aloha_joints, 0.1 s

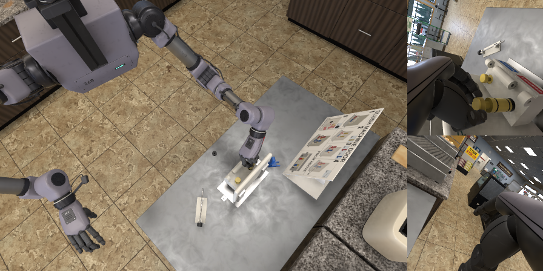R joints -56 132 125 -21 -52 148, 499 -300 1165, 34 0 -94, 94 0 34, 96, tips 15 -12 123, 26 105 124, 5 106 125, -16 106 122, -40 102 103. L joints 17 25 92 58 -79 -89, 564 336 1036, 46 7 -88, -12 99 1, 19, tips 15 -28 124, 22 -62 126, 5 -61 125, -12 -43 55, -28 -40 51. Torso joints 640. Base. Camera 763 52 2010, -39 16 -91, 52 85 -7
[0.303, 0.435, 1.607, 1.016, -1.380, -1.558, 0.19, 0.015, -0.028, 0.124, 0.022, -0.062, 0.126, 0.005, -0.061, 0.125, -0.012, -0.043, 0.055, -0.028, -0.040, 0.051, -0.978, 2.303, 2.174, -0.369, -0.915, 2.576, 1.00, 0.015, -0.012, 0.123, 0.026, 0.105, 0.124, 0.005, 0.106, 0.125, -0.016, 0.106, 0.122, -0.040, 0.102, 0.103, 0.640, 0.000, 0.000, 0.000]

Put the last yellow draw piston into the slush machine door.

[0.304, 0.422, 1.586, 1.001, -1.376, -1.565, 0.04, 0.017, -0.043, 0.120, 0.021, -0.053, 0.123, 0.005, -0.055, 0.122, -0.012, -0.043, 0.056, -0.027, -0.040, 0.051, -0.978, 2.304, 2.174, -0.369, -0.915, 2.577, 1.00, 0.015, -0.012, 0.123, 0.026, 0.105, 0.124, 0.005, 0.106, 0.125, -0.016, 0.106, 0.122, -0.040, 0.102, 0.103, 0.640, 0.000, 0.000, 0.000]
